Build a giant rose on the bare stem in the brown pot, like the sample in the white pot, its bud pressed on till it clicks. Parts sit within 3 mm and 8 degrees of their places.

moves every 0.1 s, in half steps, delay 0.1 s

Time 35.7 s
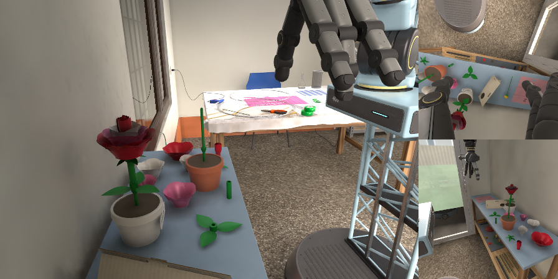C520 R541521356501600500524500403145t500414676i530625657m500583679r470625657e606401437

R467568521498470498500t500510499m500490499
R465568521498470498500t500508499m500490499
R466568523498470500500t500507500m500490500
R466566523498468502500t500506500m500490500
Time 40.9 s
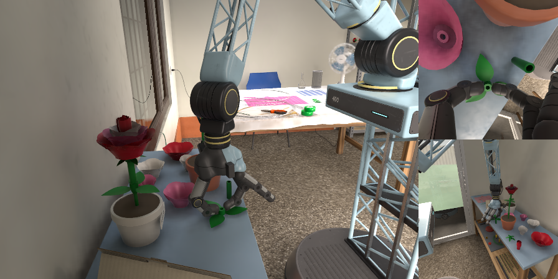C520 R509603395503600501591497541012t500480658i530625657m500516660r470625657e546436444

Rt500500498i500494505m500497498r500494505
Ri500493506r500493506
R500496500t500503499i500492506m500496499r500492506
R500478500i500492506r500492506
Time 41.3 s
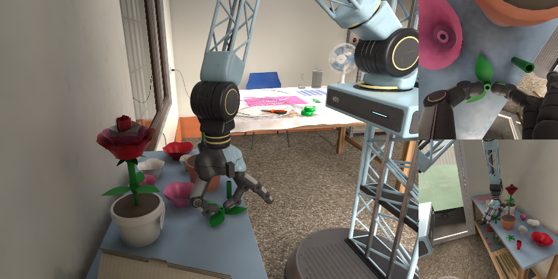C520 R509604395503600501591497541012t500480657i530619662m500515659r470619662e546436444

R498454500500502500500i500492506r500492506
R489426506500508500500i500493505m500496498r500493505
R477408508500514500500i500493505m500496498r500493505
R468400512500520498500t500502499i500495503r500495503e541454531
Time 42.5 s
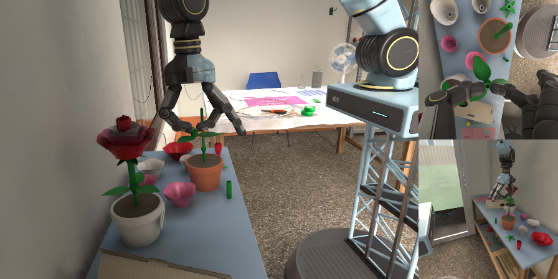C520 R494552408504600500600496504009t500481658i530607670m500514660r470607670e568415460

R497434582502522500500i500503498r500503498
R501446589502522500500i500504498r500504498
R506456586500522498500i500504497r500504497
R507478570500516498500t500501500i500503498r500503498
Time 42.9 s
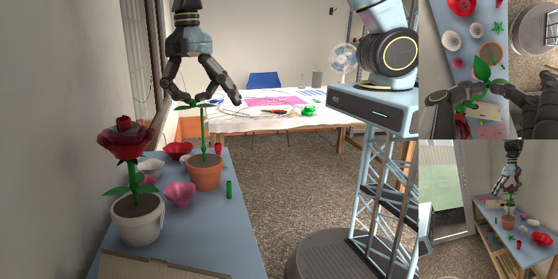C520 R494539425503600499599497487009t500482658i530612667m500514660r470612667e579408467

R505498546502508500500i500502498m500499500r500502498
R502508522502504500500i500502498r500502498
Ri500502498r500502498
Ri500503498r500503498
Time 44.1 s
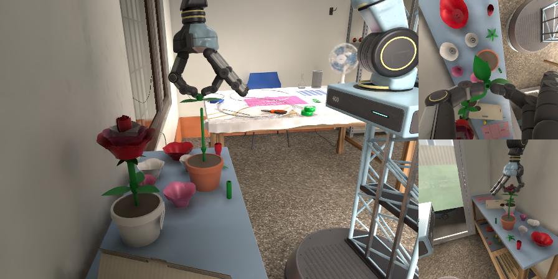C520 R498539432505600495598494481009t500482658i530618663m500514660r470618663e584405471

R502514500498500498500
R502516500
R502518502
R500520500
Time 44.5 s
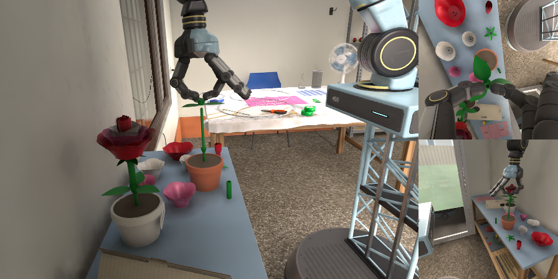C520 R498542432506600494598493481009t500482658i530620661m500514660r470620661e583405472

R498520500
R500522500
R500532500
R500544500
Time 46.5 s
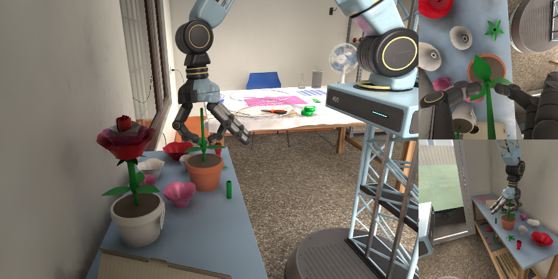C520 R498571432505600494598494481024t500475658i530621660m500522661r470621660e565416470

R500424500
R502406500
R502394498
R507400495i500504496
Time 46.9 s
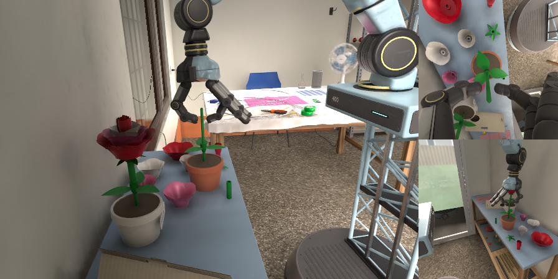C520 R498554432505600494598494481023t500476658i530622660m500522660r470622660e574410471

R525442473504492499500r500504496
R544492451508486498500
R550542442510482498500i500503497
R543570447510480498500r500503497
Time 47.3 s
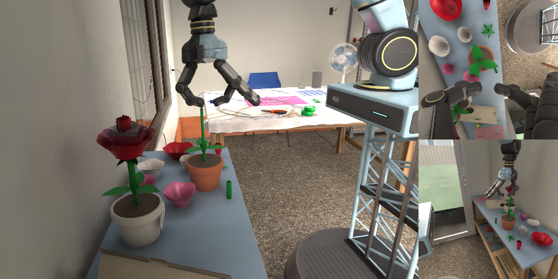C520 R504545426505600498599495487023t500476658i530622660m500522660r470622660e583405469

R537590458510478498500
R530598466510480500500e447532457
R525600471510480500500i500503497e444536452
R520600476510480500500r500503497e442542450
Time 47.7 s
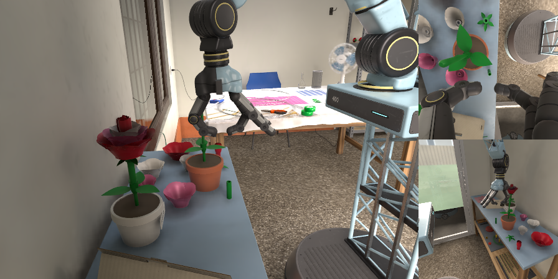C520 R512564417505600506600494502023t500476658i530621660m500522660r470621660e575410461

R515602481508482500500e442546450
R513598485506486501500i500503497
R509578492504490501500r500503497
R504554497i500503497
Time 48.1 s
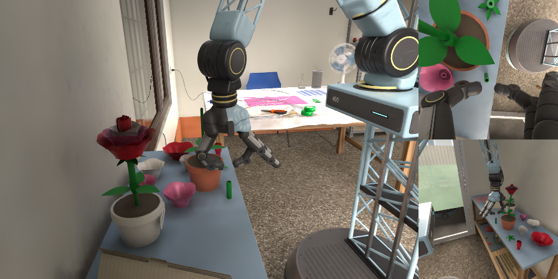C520 R515585414505599513599493514023t500476658i530619662m500522660r470620661e562420451

R502526500i500503497r500503497
Ri500503497r500503497
Ri500503497r500506494
Rr500507494
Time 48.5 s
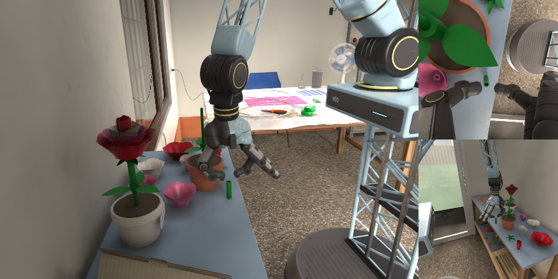C520 R516590414504599513599494515023t500476658i530617664m500522660r470618663e558424448

R500502500
R500516500r500504497
R498528500t500502500i500509492m500499500r500503497
R498534500t500505500m500495500
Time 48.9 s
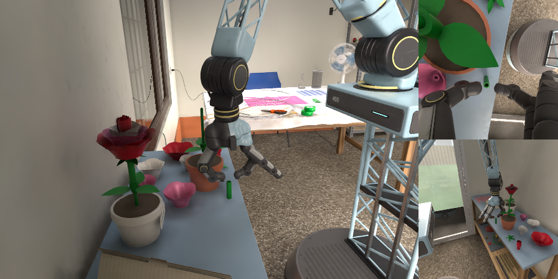C520 R516592414504599513599494515023t500476658i530616665m500522660r470623658e557424447

R500528500
R500516500t500504500m500495500
R500506500t500503500m500496500
Rt500499500m500500501
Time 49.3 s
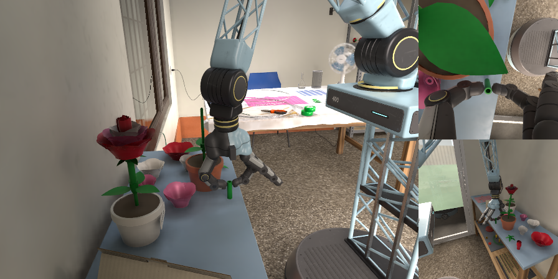C520 R515597414504599513599494515013t500480658i530620661m500517660r470625657e554428445

Rt500500499i500503497m500498499r500497503
Ri500501500r500493506
Rt500502499i500499501m500497498r500493506
R500496500i500499501r500495504
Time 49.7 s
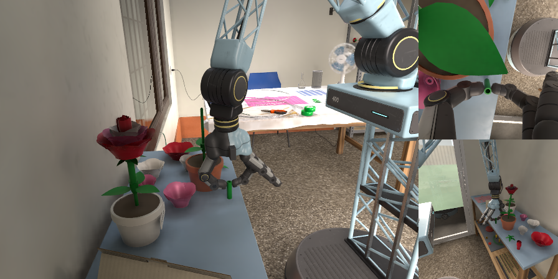C520 R515597414504599513599494515012t500480657i530620662m500515659r470621660e554428445

R500474500i500497502m500498500r500495504
R498448502m500498500r500495504
R494420509r500495503
R487400517i500496503m500497499
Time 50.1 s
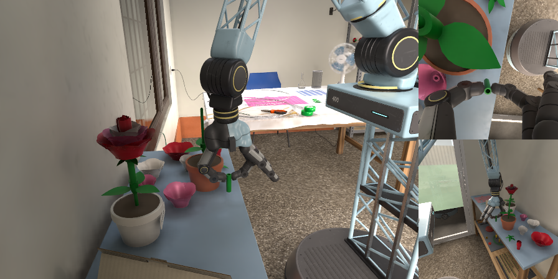C520 R515588414504599513599494515011t500481657i530616664m500515660r470614666e559422449

R480392522i500495504r500498501
R479392527r500498501e560454537
R475392527i500498501e559458531
R475392527
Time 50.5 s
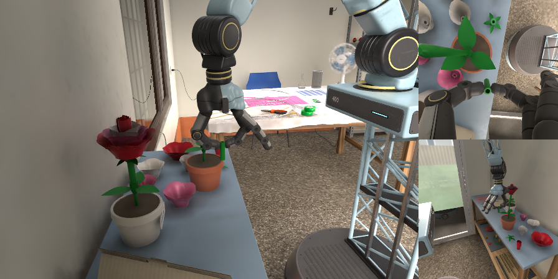C520 R511568419504599513599494515010t500481657i530612667m500514660r470611667e569414456

R475398529t500502499r500499501
R475406529502504498500i500498501r500498501
R474416525500516498500i500497502
R476426523500530500500m500497499r500498501
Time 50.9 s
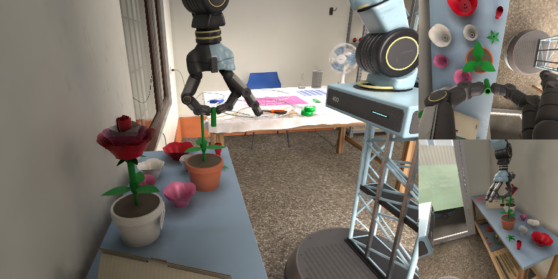C520 R505545425505599512599494510010t500481657i530610668m500514660r470609668e582406463

R475434527500538500500
R475440527500538500500
R478460525500530498500
R483482519502522498500
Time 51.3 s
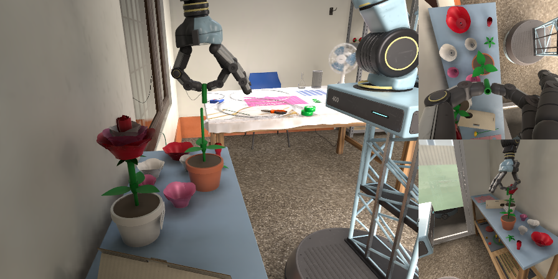C520 R500533430507599511599494487010t500481657i530609669m500514660r470608669e585404464

R488496511
R495500505
R500500502500500502500
hold
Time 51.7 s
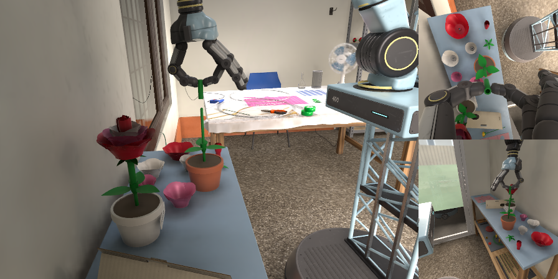C520 R499532432509599511598494480010t500481657i530609669m500514660r470608669e585405465

hold
R501508504
R500516510
R500520508
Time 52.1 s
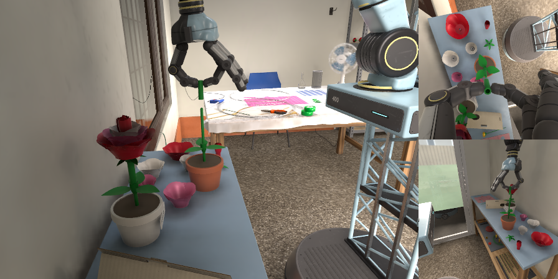C520 R499533433508599511598494480010t500481657i530609669m500514660r470608669e584405465

R501520504
R500520500
R500518500
R500520500
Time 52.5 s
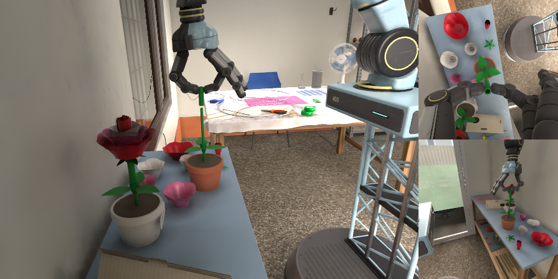C520 R499538433508599511598494480010t500481657i530609669m500514660r470608669e582406465

R500522500
R500530500
R500538500
R500552500
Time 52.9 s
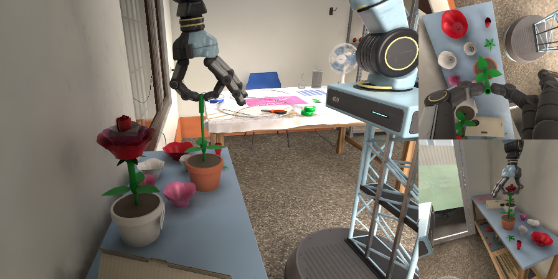C520 R499544433509599511598494480010t500481657i530609669m500514660r470608669e579408465

R498564500
R500570500
R500566500t500502500m500498499
R500554500t500501500m500499500
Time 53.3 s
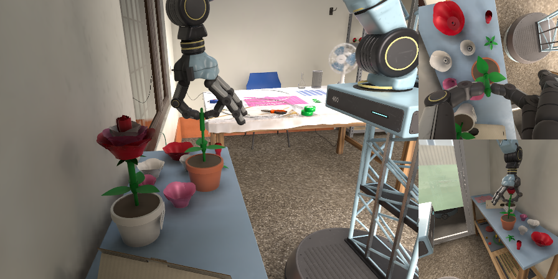C520 R499556433509599511598494480010t500481657i530609669m500514660r470608669e573411464

R500538500t500499500m500501500
R500520500
R500508500t500498500m500501500
Rm500501500
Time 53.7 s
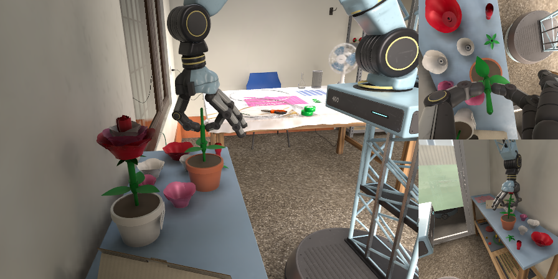C520 R499563433508599511598494480012t500480658i530609669m500515660r470608669e568414463

Rt500496500m500503500
Rt500496500m500504500
Rt500497500i500508495m500505500r500508495
Rt500499500i500512492r500511493
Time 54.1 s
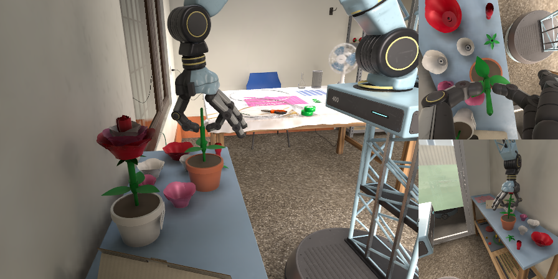C520 R499563433508599511598494480019t500477658i530609669m500519660r470608669e568414463

R500496502i500512491r500511492
R500478502i500507494r500509493
R500454500t500501500i500504496r500506495
R500426500i500504497r500504496
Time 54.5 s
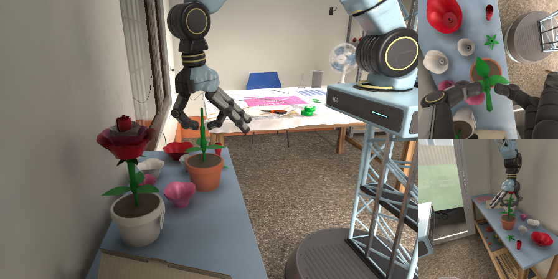C520 R499561433508599511598494480022t500476658i530621660m500521660r470621660e569414464

R503412504498500500500i500505496r500502498
R508434519492502502500i500504496
R515474538485506505500
R521526555477510508500i500501499
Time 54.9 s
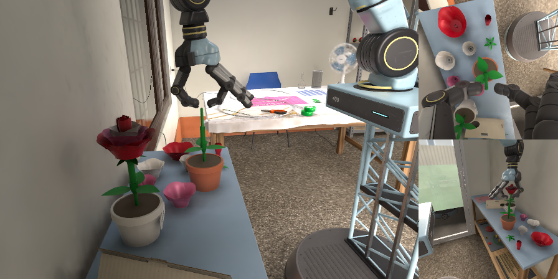C520 R500546435507600507598495479021t500477657i530623658m500521660r470624657e579408466

R522562561474512511500i500504497
R522584559479510508500e490508541
R520590553i500502498
R519592545496502501500
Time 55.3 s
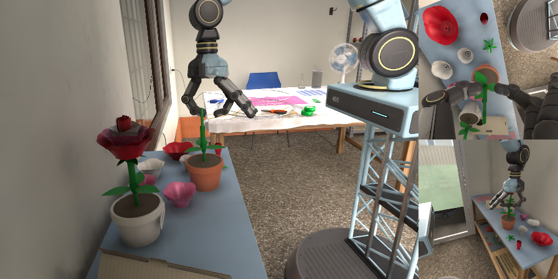C520 R504559447501600492596497473021t500477657i530625657m500521660r470624657e582406475

R517592546
R517594546
R516594542
R513594534
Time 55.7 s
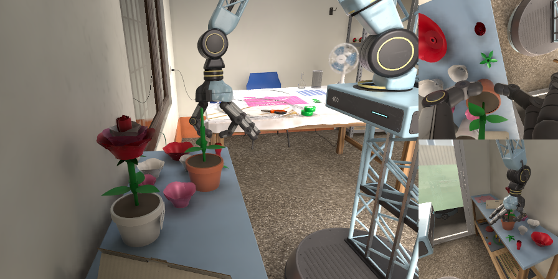C520 R508581457501600490596496472021t500477657i530625656m500521660r470624657e568415483

R512592528
R507574517e450542516
R503552507e463530509
R502526502e482516501
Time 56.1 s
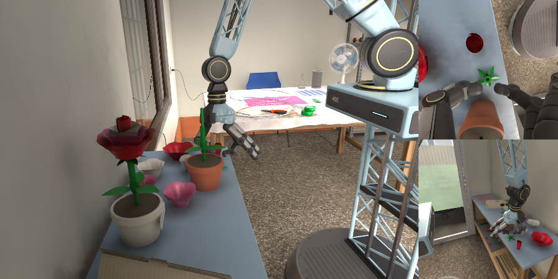C520 R509596461501600490596496472021t500477657i530625656m500521660r470624657e559423486

R500508500e495504497
Re502498498
hold
R500502500
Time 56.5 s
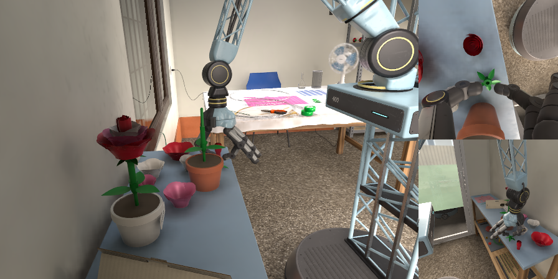C520 R510598462501600490596497472021t500477657i530625656m500521660r470624657e557425486

R500510498
R500516498
R500518498
R498516500t500501501m500498500
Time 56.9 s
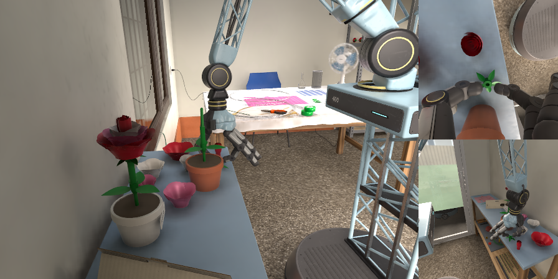C520 R509601461501600491596497472021t500477657i530625656m500521660r470624657e554427486

R500510500t500505501m500495500
R500506500t500505500m500495500
Rt500505500m500495500
Rt500500499i500498501m500498499r500499501
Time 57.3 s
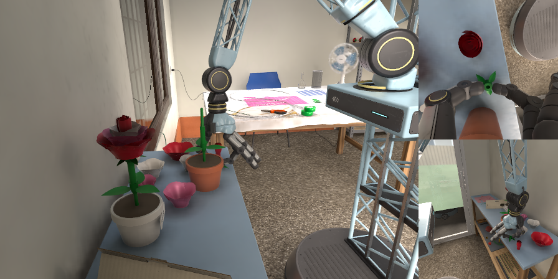C520 R509603461501600491596497472013t500481658i530625656m500517660r470624657e553428486

Rt500501499i500493506m500496498r500495504
Ri500493506r500493506
Rt500502499i500492506r500493506
Ri500492506r500493505
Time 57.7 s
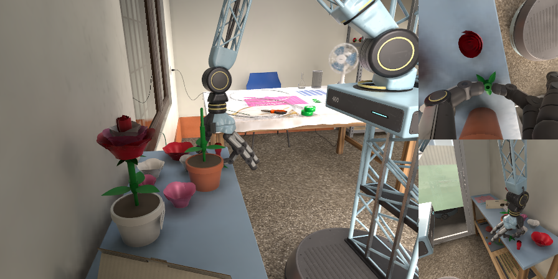C520 R509603461501600491596497472012t500481658i530618663m500516660r470618662e553428486

Ri500492506r500492506
Rt500503499i500493505r500492505
R500496500i500493504r500493504
R500474500r500494504
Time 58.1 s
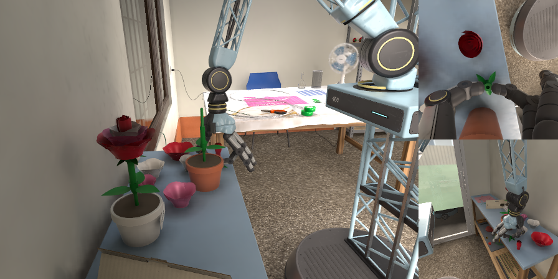C520 R509603461501600491596497472012t500481658i530610668m500516660r470610668e553428486

R498448500
R487420498500508500500
R475404495500514500500
R466396492500520500500
